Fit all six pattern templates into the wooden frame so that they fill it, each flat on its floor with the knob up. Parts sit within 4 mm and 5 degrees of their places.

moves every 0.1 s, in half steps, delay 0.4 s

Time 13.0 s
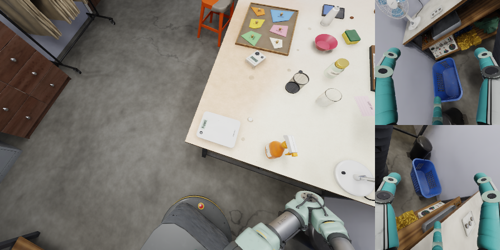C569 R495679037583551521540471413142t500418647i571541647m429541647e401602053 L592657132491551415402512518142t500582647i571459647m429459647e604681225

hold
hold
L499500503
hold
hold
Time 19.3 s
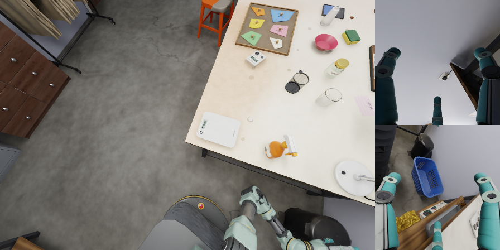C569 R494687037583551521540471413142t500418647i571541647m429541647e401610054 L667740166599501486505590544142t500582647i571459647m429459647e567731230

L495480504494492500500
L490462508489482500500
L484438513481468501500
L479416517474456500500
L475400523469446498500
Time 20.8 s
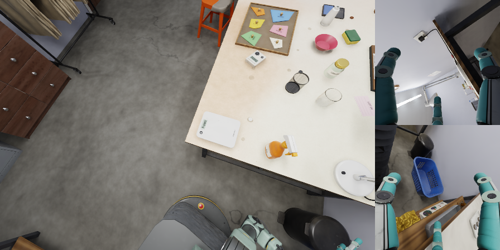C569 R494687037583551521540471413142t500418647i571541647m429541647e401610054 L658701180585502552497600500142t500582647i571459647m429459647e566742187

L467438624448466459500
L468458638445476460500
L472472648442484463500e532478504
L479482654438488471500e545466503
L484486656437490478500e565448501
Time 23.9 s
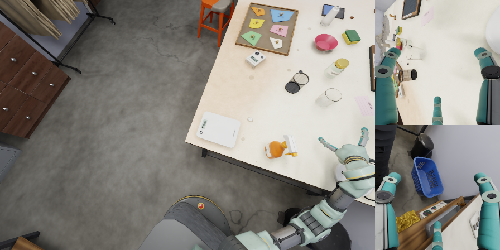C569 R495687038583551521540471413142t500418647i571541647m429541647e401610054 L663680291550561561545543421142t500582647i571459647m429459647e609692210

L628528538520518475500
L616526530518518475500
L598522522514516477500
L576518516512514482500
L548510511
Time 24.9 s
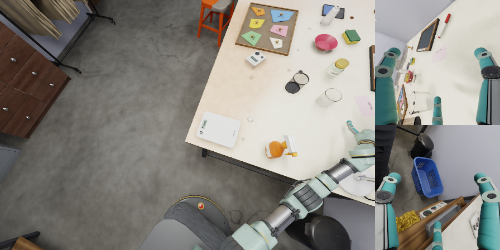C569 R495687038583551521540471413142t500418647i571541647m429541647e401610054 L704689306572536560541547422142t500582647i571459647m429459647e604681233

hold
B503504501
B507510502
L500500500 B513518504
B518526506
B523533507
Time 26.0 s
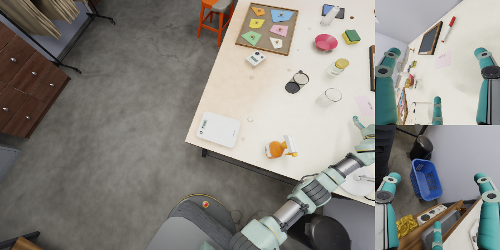C569 R511687042583551523542471414142t500418647i571541647m429541647e420610057 L715688314572534561543547423142t500582647i571459647m429459647e618681241

B541559513
B542560513
B542560513
B541559513
B539557513
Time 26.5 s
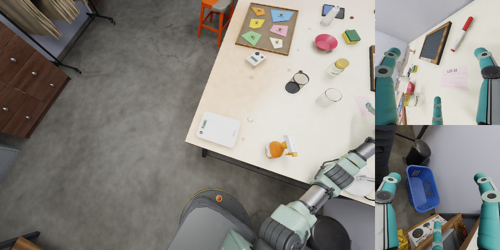C569 R547687054582551526545471416142t500418647i571541647m429541647e457610065 L740689335569534564546547425142t500582647i571459647m429459647e647681258

B537554512
B534550511
B531545510
B527539509
B523532507
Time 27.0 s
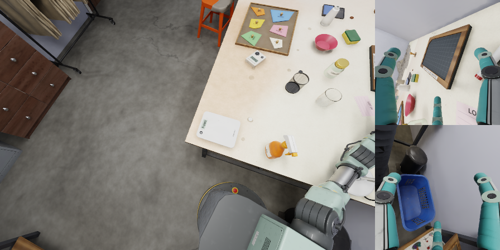C569 R587687069580552530549471418142t500418647i571541647m429541647e495610076 L766689359566534567550547427142t500582647i571459647m429459647e676681277

B518525505
B512518504
B507510503
hold
hold
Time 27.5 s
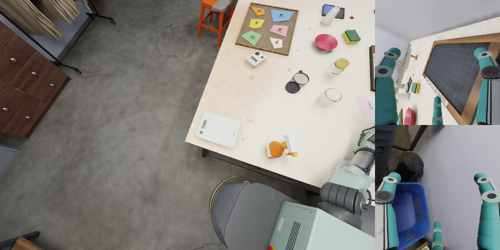C569 R614686080579552533552471420142t500418647i571541647m429541647e519610084 L784689376564534569552547429142t500582647i571459647m429459647e695681290

hold
hold
hold
hold
hold
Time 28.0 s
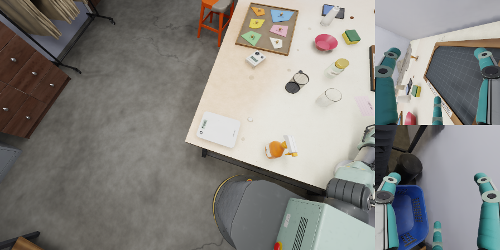C569 R618687082579551533552471420142t500418647i571541647m429541647e523610085 L786688378563534569553547429142t500582647i571459647m429459647e697681292

hold
L486510503502504499500t500492500i493504500m507504500
L476528510503510497500t500490501i494503502m506503502
L469550513503512497500t500487504i483510505m517510505
L467560516505514496500t500498499i497502499m503502499
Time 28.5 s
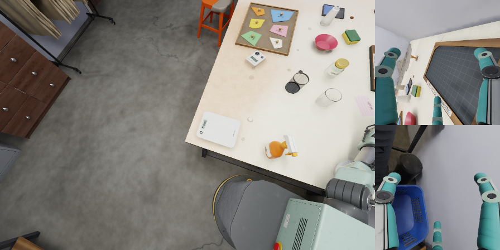C569 R618687082579551533552471420142t500418647i571541647m429541647e523610085 L786689379563534569553547429142t500582647i571459647m429459647e697681292

L474560511i501500498m499500498
L483554507i504498497m496498497
L490540502t500499499i500500498m500500498
L496526500t500488502i484509502m516509502
L497514499t500498501i499500500m501500500
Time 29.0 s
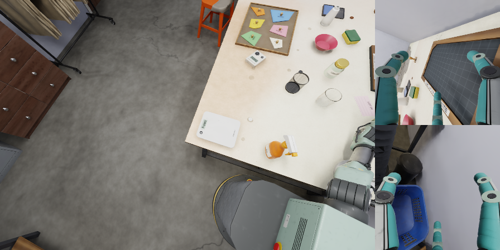C569 R618687082579551533552471420142t500418647i571541647m429541647e523610085 L783696380568532566549547427122t500571648i559466649m441466649e691690294

L498510501
Lt500505499
hold
L497502499
Lt500502499
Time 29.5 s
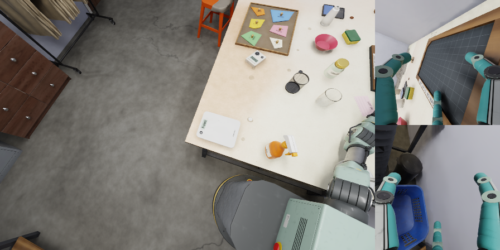C569 R618687082579551533552471420142t500418647i571541647m429541647e523610085 L781703381569531565548548426114t500567648i556468648m444468648e690693295

Lt500503498m499500499
Lt500503499m498500499
Lt500504499
hold
Lt500504499m497499499
L497504497502500499500t500505499
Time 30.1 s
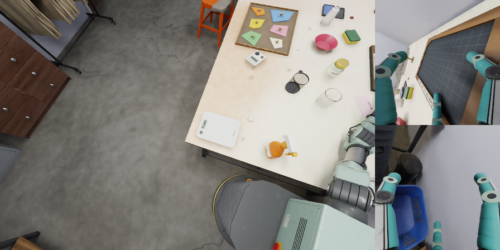C569 R618687082579551533552471420142t500418647i571541647m429541647e523610085 L781704381569531565548547426122t500568647i560465647m441466647e690693295

L497508497
L493508499497502503500
L489508500493502509500m496499499
L482508503487502516500t500505499
L474506504481502523500m494498499
L464508506478500526500
L457508507476502527500m493498498
L451510507476502527500m491498498
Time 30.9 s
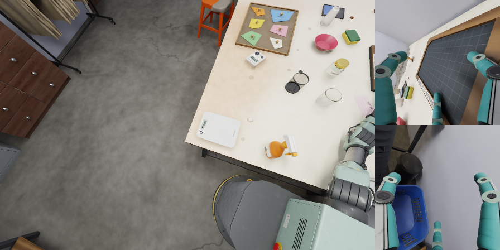C569 R618687082579551533552471420142t500418647i571541647m429541647e523610085 L781704381569532565548547426121t500569647i560465647m442466647e690692295

L447510507478502526500m486496497
L447510507480500525500m480492496
L456512503485502521500t500506499m478493495
L468512500487502516500m479495495
L477510497t500509498m499500499
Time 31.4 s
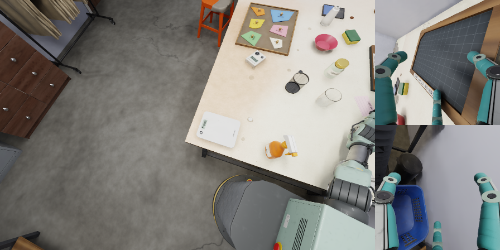C569 R618687082579551533552471420142t500418647i571541647m429541647e523610085 L775704383564549559542542419113t500569647i560465647m453471649e690687298

L485508495496504510500t500511498m507503502
L489508494t500513498m508503503
Lt500514497m505502502
Lt500514497
Lt500514496
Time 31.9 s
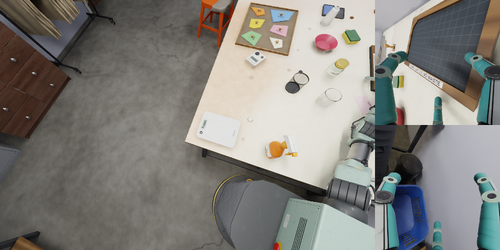C569 R618687082579551533552471420142t500418647i571541647m429541647e523610085 L768705385559559555540538417125t500565647i560465647m432462644e689684300

Lt500515496
L495508489
L500498489497508510500t500516496
L501486493496506510500t500517495
L501462497495500504500
L500436500496492491500t500518495
L500422504497482471500t500517495
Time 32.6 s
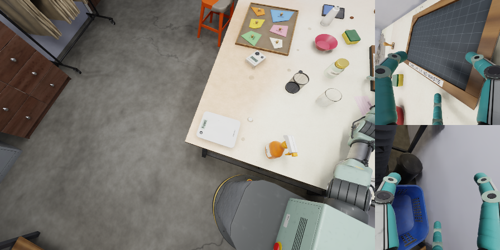C569 R618686082579551533552471420142t500418647i571541647m429541647e523610085 L767704385558560556541538417122t500567648i560465647m439465647e689683300

L500426515497472456500t500498500
L503444523497466445500t500489503
L504452524495464440500t500488504
L505458522493464436500t500492502
L504460520492464434500
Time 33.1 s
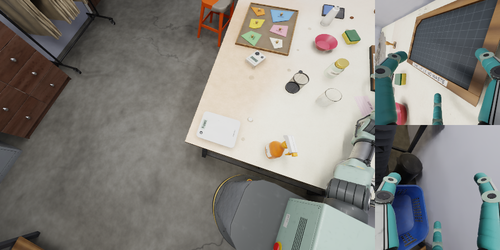C569 R618687082579551533552471420142t500418647i571541647m429541647e523610084 L768696385558558558547534419133t500584643i560465647m439465647e691680299

L503462518492466434500
L504464516492468434500
L504466516492470432500
L503468514492472432500
L505472511491476437500
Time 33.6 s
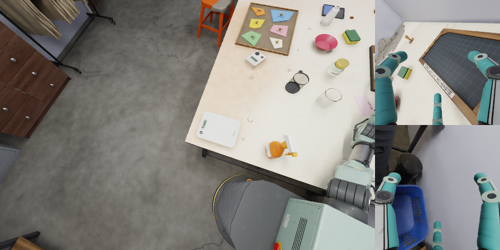C569 R618686082579551533552471420142t500418647i571541647m429541647e523610085 L770687390562537570573506432124t500570646i560465647m439465647e693686295

L504474509491480441500
L502480506493484451500
L502486504495488461500
L499490503496492476500
L498492501498496486500
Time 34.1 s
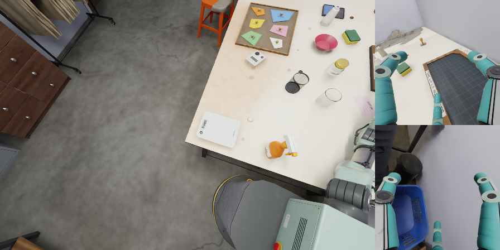C569 R618687082579551533552471420142t500418647i571541647m429541647e523610085 L771681393559515579579468448124t500570646i560465647m439465647e696686291

hold
hold
hold
hold
hold
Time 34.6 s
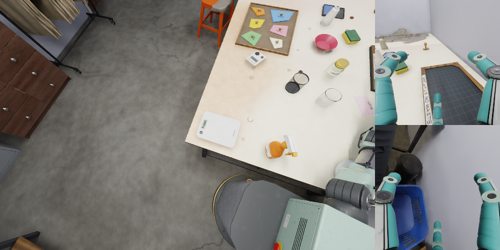C569 R618687082579551533552471420142t500418647i571541647m429541647e523610085 L771679394556506583574450454124t500570646i560465647m439465647e698685289

hold
L496496500
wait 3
Lm498499501
Lm489493497
Lm484490494
Lm484491493
Lm488493494
Lm491495495
Lm493496496
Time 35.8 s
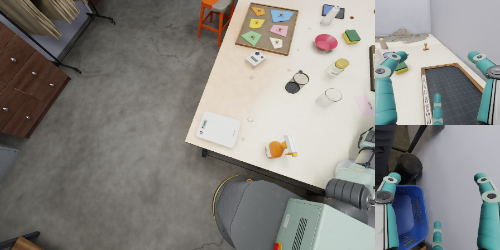C569 R618687082579551533552471420142t500418647i571541647m429541647e523610085 L771679394556506583574450454129t500570646i560465647m432461646e698685289

Lm494497497
Lm495497497
hold
hold
L496502502496500502500
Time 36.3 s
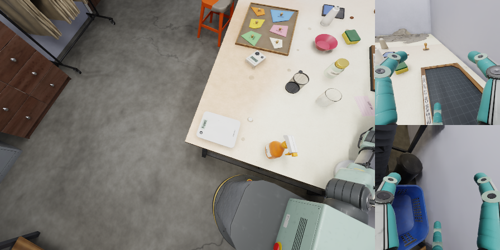C569 R618687082579551533552471420142t500418647i571541647m429541647e523610085 L771679394556506583573450454142t500570646i560465647m415451637e698685289

L496510502495500504500
L496520502
L496528500498500501500
L495532498502500499500
L494530496
L494524496504500498500
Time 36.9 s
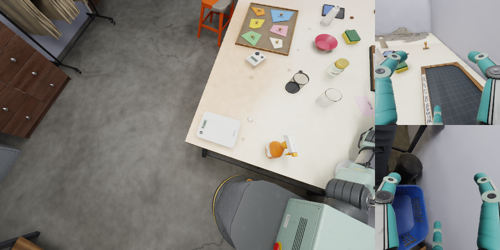C569 R618687082579551533552471420142t500418647i571541647m429541647e523610085 L771680395556508583574450455142t500570646i560465647m411449635e698685289

L496518495503500497500
L496514495503500497500
L497512497
L496508500
L494508502
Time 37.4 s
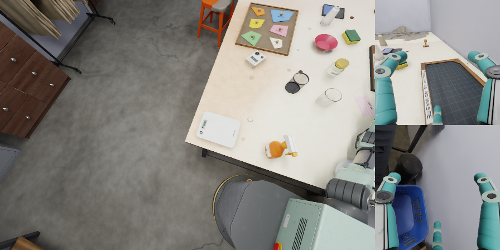C569 R618687082579551533552471420142t500418647i571541647m429541647e523610085 L770686394556507583574450454142t500570646i560465647m411449635e697689289

L494506507499500503500m497498497
L491506510495500504500m495496495
L488504513492500506500m493494493e491496515
L485502517490500508500m492491492e490492517
L482502518489500509500m493488491e490490517
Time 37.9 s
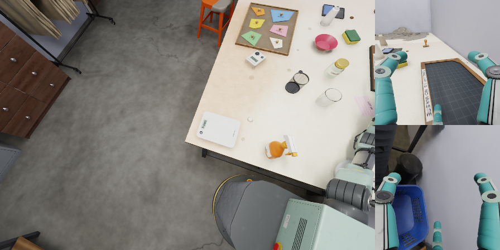C569 R618687082579551533552471420142t500418647i571541647m429541647e523610085 L770688394556506583573450454142t500570646i560465647m414451637e696690288

L480504519487500512500m493486490
L474504521488500513500m493482488
L469502524487500516500m492482488
L460502525487500516500
L457500526489502520500m491480486
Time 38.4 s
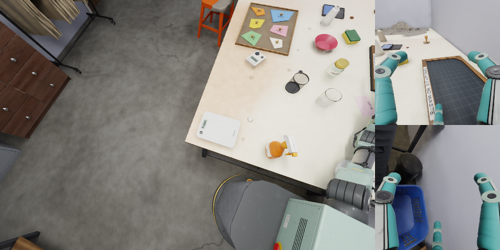C569 R618687082579551533552471420142t500418647i571541647m429541647e523610085 L768688396555513582574448458142t500570646i560465647m414455638e695688291

L452500526489502522500m494481489
L450496527492502523500m498483494
L452498524492502523500m501484496
L452494524495502524500m501484496
L455490523m501484497
